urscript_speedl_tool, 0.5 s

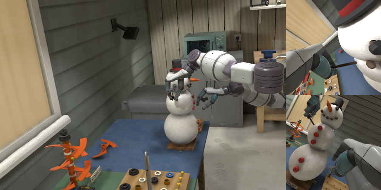R 310 721 1833, -64 77 -2, -76 -63 15, 12, tips 21 35 153, 23 81 155, 9 54 93. L 115 559 1586, -15 98 -14, 97 12 -20, 0, tips 22 -46 153, 24 -71 155, 9 -56 79. Base. Camera 914, -3 32 95, 99 10 0

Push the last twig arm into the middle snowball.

speedl(in_tool([0.000, 0.000, 0.000, 0.00, 0.00, 0.00]), a=5) # right
rq_move(228) # right
set_thumb([0.000, 0.000, 0.000]) # right
set_index([0.000, 0.000, 0.000]) # right
set_middle([0.000, 0.000, 0.000]) # right
speedl(in_tool([0.000, 0.000, 0.000, 0.00, 0.00, 0.00]), a=5) # left
rq_move(230) # left
set_thumb([-0.001, 0.018, 0.000]) # left
set_index([-0.002, -0.016, 0.000]) # left
set_middle([0.000, 0.003, 0.020]) # left
set_base([0.000, 0.000, 0.000])
